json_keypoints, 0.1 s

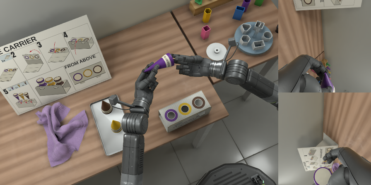R 626 140 1111, 40 84 36, 57 8 -82, 80, tips 15 0 125, 24 94 126, 6 95 125, -10 41 66, -21 39 60. L 623 220 1115, 46 -84 28, -62 -8 78, 18, tips 16 -29 124, 24 -60 125, 7 -64 126, -10 -42 56, -22 -42 51. Base. Camera 191 401 2067, 36 -9 -93, -41 -91 -7
{"right": {"points": [578.4, 38.8, 1067.9, 598.0, 136.0, 1151.9, 654.4, 144.2, 1070.1], "thumb": [15.2, -0.2, 124.7], "index": [23.5, 94.5, 125.8], "middle": [6.0, 94.6, 125.4], "ring": [-9.6, 40.5, 66.2], "little": [-21.2, 38.9, 59.6]}, "left": {"points": [566.9, 320.3, 1080.5, 610.6, 218.2, 1129.6, 634.5, 221.2, 1099.6], "thumb": [15.5, -28.8, 124.5], "index": [24.0, -60.2, 125.2], "middle": [6.7, -64.3, 125.6], "ring": [-9.9, -42.3, 56.1], "little": [-21.7, -41.8, 50.7]}, "base": [0.0, 0.0, 0.000]}

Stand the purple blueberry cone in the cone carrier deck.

{"right": {"points": [577.6, 41.6, 1068.4, 597.2, 138.9, 1152.4, 653.7, 147.0, 1070.6], "index": [23.6, 93.9, 125.5], "middle": [6.0, 93.9, 125.4], "ring": [-9.5, 40.2, 66.8], "little": [-20.9, 38.6, 59.2]}, "left": {"points": [565.4, 321.0, 1080.5, 614.0, 219.5, 1124.0, 628.6, 221.4, 1105.6], "thumb": [16.4, -40.3, 121.4], "index": [23.2, -56.1, 124.0], "middle": [6.3, -56.6, 123.5], "ring": [-10.5, -41.8, 56.6], "little": [-21.3, -41.8, 50.6]}, "base": [0.1, 0.0, 0.000]}
